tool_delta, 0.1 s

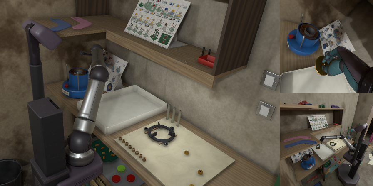R -248 744 1673, 0 100 0, -5 0 100, 7, tips 15 34 124, 24 55 125, 6 58 125, -10 43 56, -22 42 51. Base. Camera 1008, 4 46 88, 100 -9 0

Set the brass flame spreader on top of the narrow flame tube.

R500501500500500500493t502515495i498493498m500493497r500500500l501499501 B500537501
